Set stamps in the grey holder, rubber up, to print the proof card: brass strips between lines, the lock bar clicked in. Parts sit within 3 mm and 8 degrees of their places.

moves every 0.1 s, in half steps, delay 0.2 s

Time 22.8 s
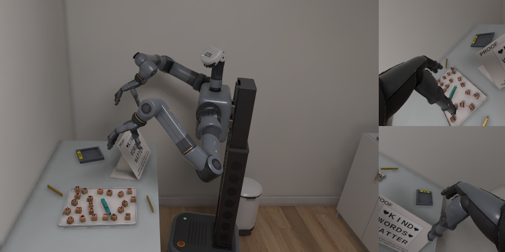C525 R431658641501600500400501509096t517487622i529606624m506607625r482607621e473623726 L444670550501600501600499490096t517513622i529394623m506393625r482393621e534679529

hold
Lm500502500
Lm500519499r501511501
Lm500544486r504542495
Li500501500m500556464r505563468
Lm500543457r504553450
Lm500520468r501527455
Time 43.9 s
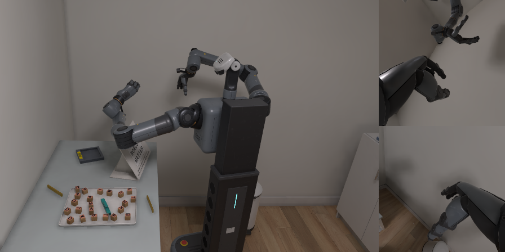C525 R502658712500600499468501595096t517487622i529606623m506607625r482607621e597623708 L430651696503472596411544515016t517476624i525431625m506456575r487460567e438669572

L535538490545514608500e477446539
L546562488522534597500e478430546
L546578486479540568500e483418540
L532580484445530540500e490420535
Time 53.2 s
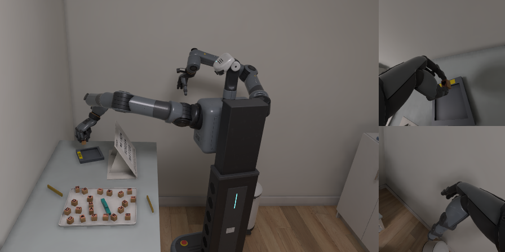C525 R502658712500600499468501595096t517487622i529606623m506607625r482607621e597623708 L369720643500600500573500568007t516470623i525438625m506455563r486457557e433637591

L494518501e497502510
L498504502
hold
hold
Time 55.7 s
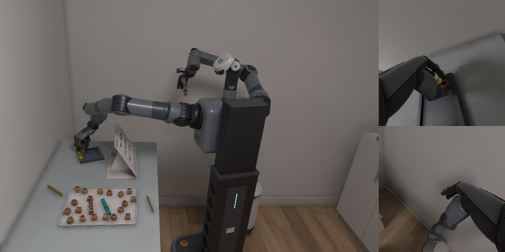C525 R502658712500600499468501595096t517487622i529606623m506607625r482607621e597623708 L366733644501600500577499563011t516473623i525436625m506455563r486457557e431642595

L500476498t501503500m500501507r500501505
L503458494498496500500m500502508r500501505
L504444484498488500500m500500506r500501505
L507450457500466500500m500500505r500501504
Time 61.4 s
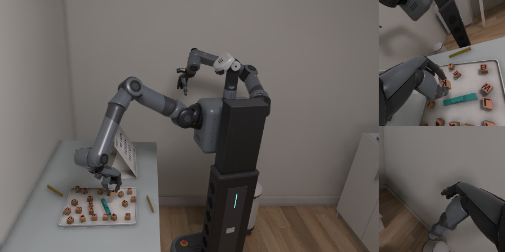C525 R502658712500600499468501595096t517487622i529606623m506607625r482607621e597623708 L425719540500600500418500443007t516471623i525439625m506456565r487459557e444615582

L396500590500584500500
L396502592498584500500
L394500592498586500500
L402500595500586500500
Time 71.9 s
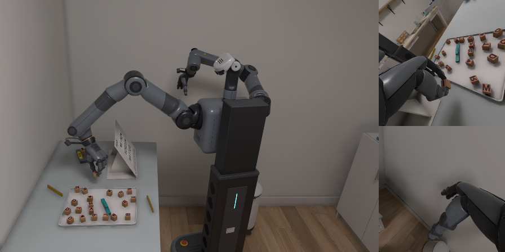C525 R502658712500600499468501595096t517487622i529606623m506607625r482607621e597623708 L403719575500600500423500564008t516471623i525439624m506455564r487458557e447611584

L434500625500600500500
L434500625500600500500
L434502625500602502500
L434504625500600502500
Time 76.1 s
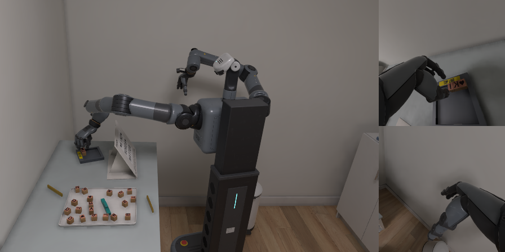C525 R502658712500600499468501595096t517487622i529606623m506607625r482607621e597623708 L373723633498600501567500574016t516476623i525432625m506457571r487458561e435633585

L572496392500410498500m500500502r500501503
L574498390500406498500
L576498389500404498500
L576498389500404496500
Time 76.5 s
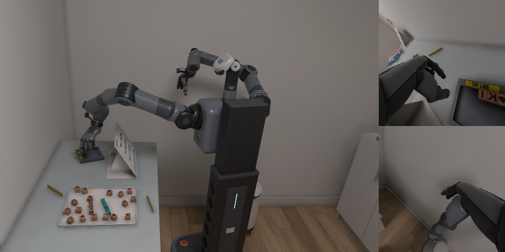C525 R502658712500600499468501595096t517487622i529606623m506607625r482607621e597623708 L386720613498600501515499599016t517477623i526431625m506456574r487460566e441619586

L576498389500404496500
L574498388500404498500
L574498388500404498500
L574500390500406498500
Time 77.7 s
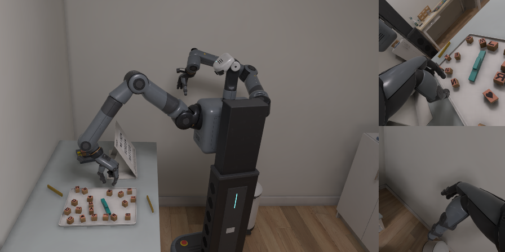C525 R502658712500600499468501595096t517487622i529606623m506607625r482607621e597623708 L423724558500600500400500507017t517477623i526431625m506456575r487460566e449609582

L503506494
L505512489
L508520483
L509526479
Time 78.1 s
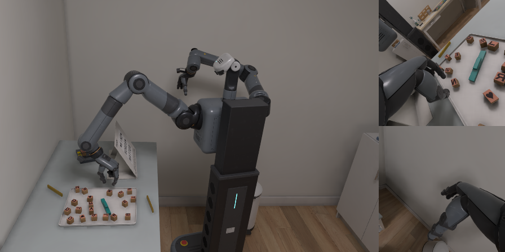C525 R502658712500600499468501595096t517487622i529606623m506607625r482607621e597623708 L423725558500600500400500507017t517477623i526431625m506456575r487460566e449609581

L506530485
L503528492t500498500i500501500
L502522496t500496500i500504500
L500514498
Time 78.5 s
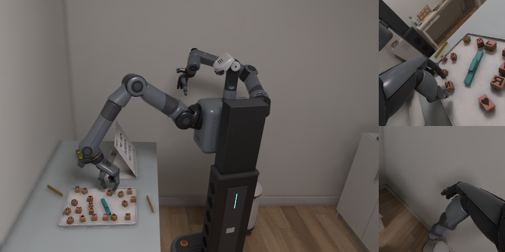C525 R502658712500600499468501595096t517487622i529606623m506607625r482607621e597623708 L425731554500600500400500508017t517477623i526431625m506456575r487460566e446613580

L500506500t500496500
Lt500497500i500504500
Lt500497500
Lt500497500i500504500
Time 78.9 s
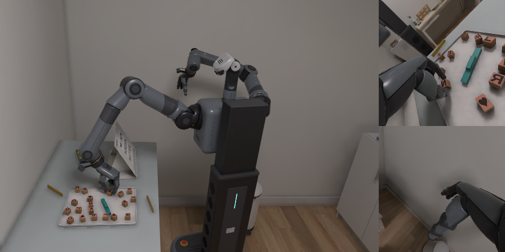C525 R502658712500600499468501595096t517487622i529606623m506607625r482607621e597623708 L425733554500600500400500508010t517472623i525435625m506456575r487460566e446614580

Lt500498500i500501500
Lt501495498i500505498m500500498r500500498
L500498500t501491498i499509497m500500497r500500497
L500490500
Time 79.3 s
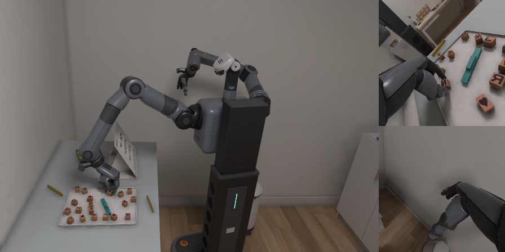C525 R502658712500600499468501595096t517487622i529606623m506607625r482607621e597623708 L425733554500600500400500508009t517471624i525436625m506456575r487460566e446614580

L500478500t501491498m500500497r500500497
L500458502t501490498i499509498m500500497r500500497
L497444506500504500500i499509497m500500497
L485444522500520500500t502491498m500500497r500500497
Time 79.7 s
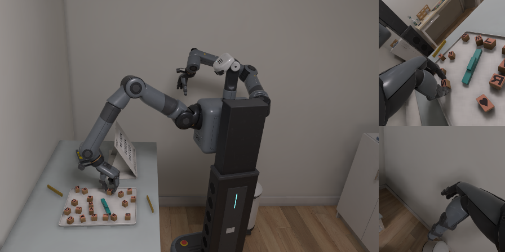C525 R502658712500600499468501595096t517487622i529606623m506607625r482607621e597623708 L425730554500600500400500508007t516470623i525437624m506456571r487460563e448611581

L470458545500540500500
L451476572500562498500m500500497r500499497
L436492593498580498500
L429500604498588500500m500500497r500499498
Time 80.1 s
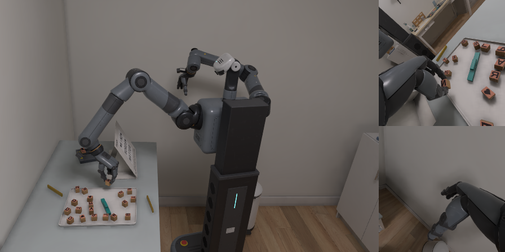C525 R502658712500600499468501595096t517487622i529606623m506607625r482607621e597623708 L420720561499600500404499528007t516470623i525438624m506456568r487460559e452605584

L428502608500592500500
L428500608500592500500
L428500606500592502500t503491497m500499499r500499499
L426500608500592502500
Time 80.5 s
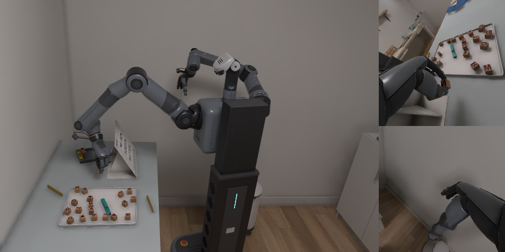C525 R502658713500600499468501595096t517487622i529606623m506607625r482607621e597623708 L405719583501600500442500581007t516470623i525438624m506456565r487459557e448609587

L428500608500592500500e472540495
L428502608500592500500
L430504608500592502500
L433514601500588502500
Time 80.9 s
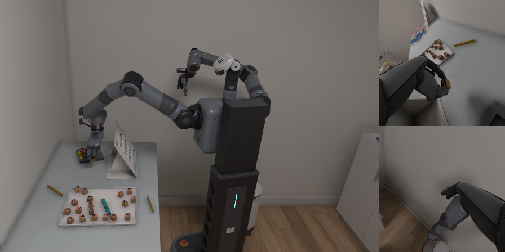C525 R502658713500600499468501595096t517487622i529606623m506607625r482607621e597623708 L390719606501600500507500600007t516470623i525438624m506455564r486458556e442617586

L438522593502580500500
L455526569502560500500
L473522543502540502500
L487514521500520502500
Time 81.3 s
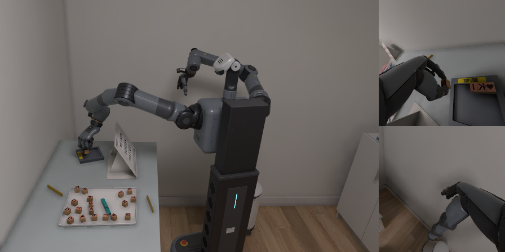C525 R502658713500600499468501595096t517487622i529606623m506607625r482607621e597623708 L376722627501600500563500578007t516470623i525438624m506455564r486458556e436630585

hold
hold
hold
L502502500502500500500
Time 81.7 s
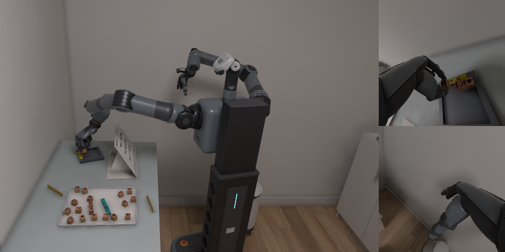C525 R502658712500600499468501595096t517487622i529606623m506607625r482607621e597623708 L373725631500600499572500569007t516470623i525438624m506455564r486458556e435632585

hold
L502504500500502502500
L504508500500504502500
L504516500500506502500
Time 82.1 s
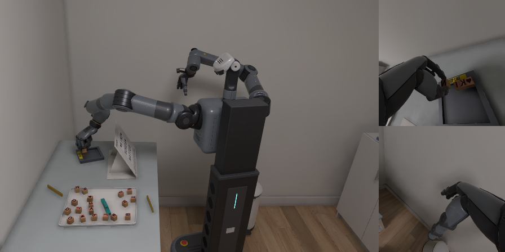C525 R502658712500600499468501595096t517487622i529606623m506607625r482607621e597623708 L373725631499600500573500569007t516470623i525438624m506455564r486458556e436632585

L500522500
L500526502
L500526502
L500522502
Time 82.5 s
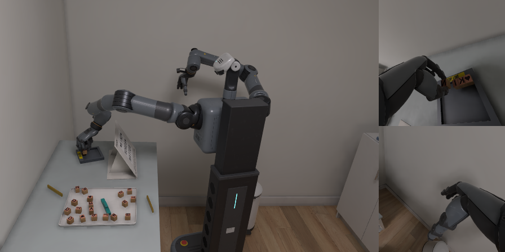C525 R502658712500600499468501595096t517487622i529606623m506607625r482607621e597623708 L374729631499600500575501567007t516470623i525438624m506455564r486458556e435635584

L498514502
L498506504
L495502505
hold
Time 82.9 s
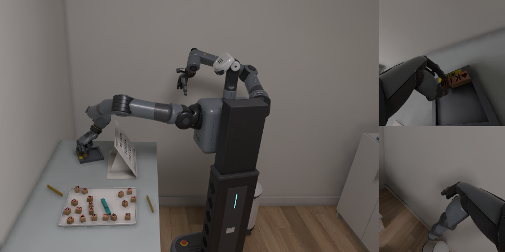C525 R502658712500600499468501595096t517487622i529606623m506607625r482607621e597623708 L373733632499600500575501567007t516470623i525438624m506455564r486458556e434639584

L498502502
L500502500
hold
hold
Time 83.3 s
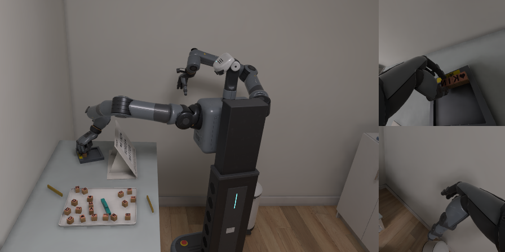C525 R502658712500600499468501595096t517487622i529606623m506607625r482607621e597623708 L373733632499600500574501567007t516470623i525438624m506455564r486458556e434640584

hold
Lt503490498
Lt502493499i499507498
L500500500t501498500i500502500
L500498500t500501500i500499500
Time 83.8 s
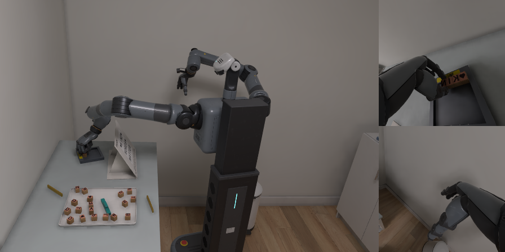C525 R502658712500600499468501595096t517487622i529606623m506607625r482607621e597623708 L373733632498600500575501567008t517470623i525438624m506455564r486458556e434640584

Li500499500
Lt500502500i500498500
Lt500502500i500498500
L500498500t500503500i500497500
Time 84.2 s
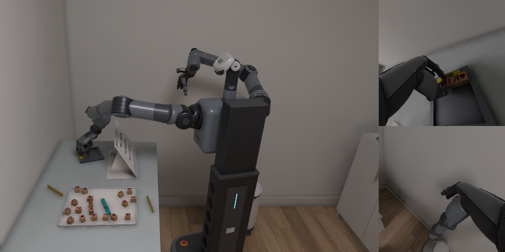C525 R502658712500600499468501595096t517487622i529606623m506607625r482607621e597623708 L373733632499600500575501567010t516472623i525436625m506455564r486458556e434640584

L500494500m500501502r500501502
L500484500t500502500i500497500m500500506r500501505
L502466498500498500500t500502500m500502507r500502508
L503450492500494500500m500501507
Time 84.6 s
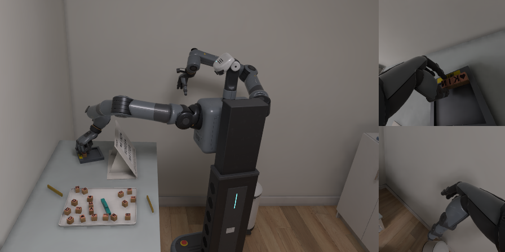C525 R502658712500600499468501595096t517487622i529606623m506607625r482607621e597623708 L373732632499600500575501567014t516475623i525433625m506456566r487458558e434639584

L506448470502480500500m500500505r500501505
L511456441502462500500m500499504r500500503
L517474407500438498500
L521490382500420498500
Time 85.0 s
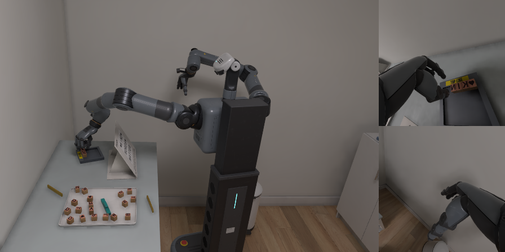C525 R502658713500600499468501595096t517487622i529606623m506607625r482607621e597623708 L374722626498600501564501577016t516476623i525431625m506456573r487460565e437627585

L522498370500414498500
L523498366500412498500
L525498366500410498500
L525498366502410498500
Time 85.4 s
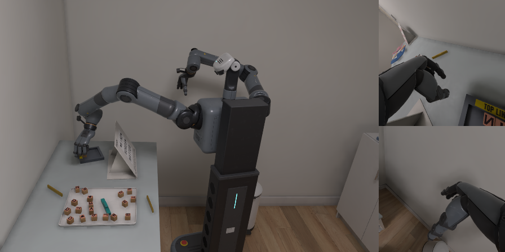C525 R502658712500600499468501595096t517487622i529606623m506607625r482607621e597623708 L378720600498600500508500600016t516476623i525431625m506456575r487460566e441619586

L525498366500410498500
L525500366500410498500
L524500368500412498500
L524500370500412498500
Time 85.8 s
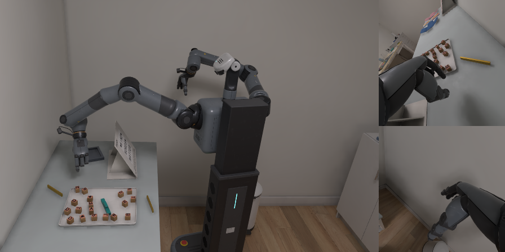C525 R502658712500600499468501595096t517487622i529606623m506607625r482607621e597623708 L384720568499600500438499578016t516476623i525431625m506456575r487460566e441620584

L524510374500416498500
L520518386500424500500
L515522415500442500500
L511520447500464500500
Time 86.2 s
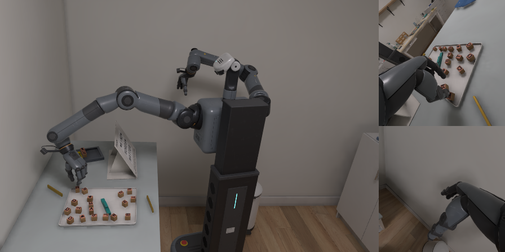C525 R502658712500600499468501595096t517487622i529606623m506607625r482607621e597623708 L388722544500600500406500535016t516476623i525431625m506456575r487460566e438631578

L505512474500484502500
L501504494
hold
L502500502500500500500
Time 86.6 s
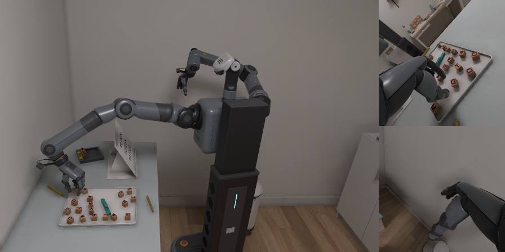C525 R502658712500600499468501595096t517487622i529606623m506607625r482607621e597623708 L389725537500600500402500518016t516476623i525431625m506456575r487460566e437637575

hold
L500500498
L503504494
L505512489
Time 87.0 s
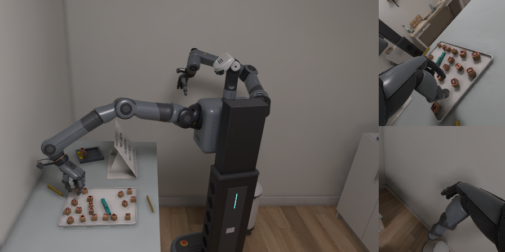C525 R502658712500600499468501595096t517487622i529606623m506607625r482607621e597623708 L390725537500600500402500518016t516476623i525431625m506456575r487460566e437637575

L506520483500502500500
L507526479
L506530485
L505528493t501498500i500502500
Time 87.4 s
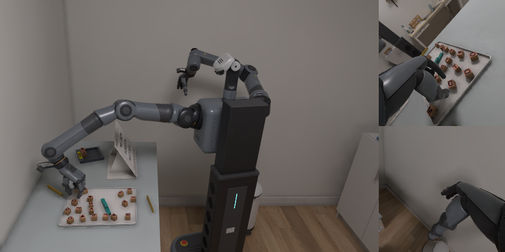C525 R502658712500600499468501595096t517487622i529606623m506607625r482607621e597623708 L391729533500600500402500519016t516476623i525431625m506456575r487460566e437640574

L500520498t501496500i500504500
L500514500
Lt500496500i500504500
Lt500497500i500504500
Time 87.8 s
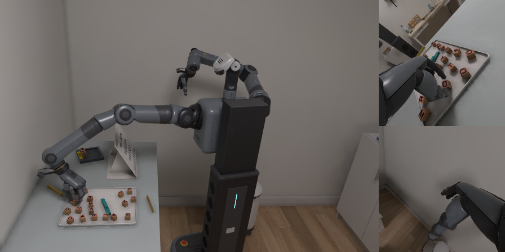C525 R502658712500600499468501595096t517487622i529606623m506607625r482607621e597623708 L391733533500600500402500519012t517473623i525434625m506456575r487460566e437644572

Lt500497500i500504500
Lt500501500i500501500
Lt501496499i500504498m500500499r500500499
Lt501492498i500508497m500500497r500500497
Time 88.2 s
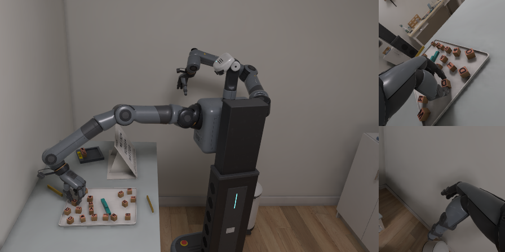C525 R502658712500600499468501595096t517487622i529606623m506607625r482607621e597623708 L391733533500600500402500519009t517472624i525437625m506456575r487460566e437644572

Lt501490497i499509497
L502490500m500500497r500500497
L502476500t501491498m500500497r500500497
L500456502500502500500m500500497
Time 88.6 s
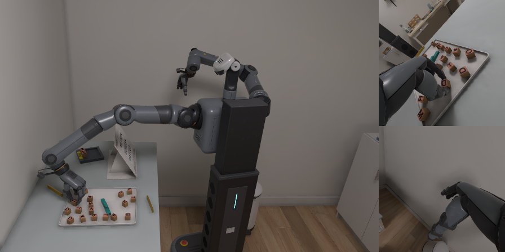C525 R502658712500600499468501595096t517487622i529606623m506607625r482607621e597623708 L391733533500600500402500519007t516470623i525438624m506456572r487460563e437643572

L499442508500506500500m500500497r500500497
L494444532500520500500
L491458559500538500500t502492498m500500497r500499497
L485476591500560498500
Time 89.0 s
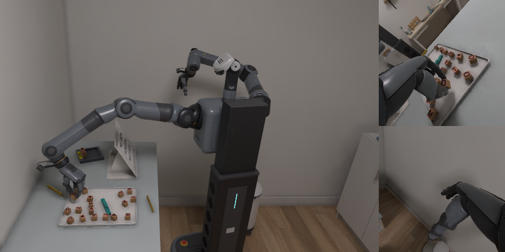C525 R502658712500600499468501595096t517487622i529606623m506607625r482607621e597623708 L391723535499600500403499526007t516470623i525437624m506456568r487460560e438633576

L482490615500578498500
L478498626500584500500m500500497r500499498
L478500630500586500500
L478500630500586500500
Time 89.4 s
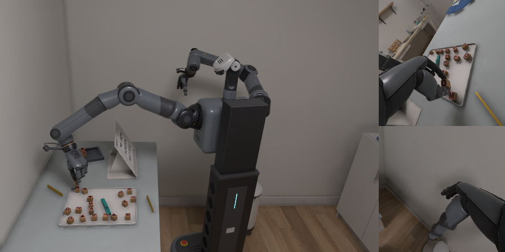C525 R502658713500600499468501595096t517487622i529606623m506607625r482607621e597623708 L387720558500600501430499571007t516470623i525438624m506456566r487458558e441620584

L476500628500586500500
L476500628500586500500
L478500628500586500500
L478500630500586502500
